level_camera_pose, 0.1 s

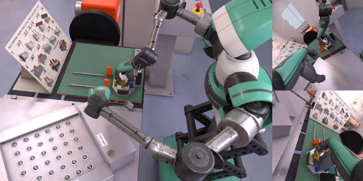R 2 859 854, 1 100 -1, -91 1 42, 17, tips 15 29 124, 24 62 125, 7 60 125, -10 43 55, -22 42 51. L -67 772 638, -1 98 21, 2 21 -98, 67, tips 15 -6 125, 24 -88 126, 6 -88 125, -10 -40 66, -21 -39 59. Base. Camera 951, 5 73 68, 100 -7 0
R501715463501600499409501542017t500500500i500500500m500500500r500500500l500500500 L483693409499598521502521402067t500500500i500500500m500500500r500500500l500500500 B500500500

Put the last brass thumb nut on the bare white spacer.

R501715463501600500424501564017t500499500i500501500m500501500 L483693409499598521502521402068l500500499
